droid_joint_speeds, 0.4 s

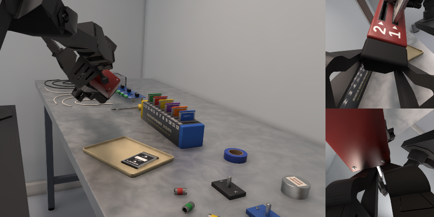R joints 55 35 68 78 31 -134, 360 146 207, 5 96 -29, -69 -18 -70, 5. L joints 14 18 126 113 72 -11, 426 191 143, 24 -97 -3, -69 -16 -70, 48. Camera 158 -710 326, 45 85 -25, 89 -45 6

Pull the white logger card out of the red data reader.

[-0.06, 0.04, 0.00, 0.32, 0.22, -0.30, 1.00, 0.01, 0.00, 0.00, 0.01, -0.01, 0.00, 0.43]
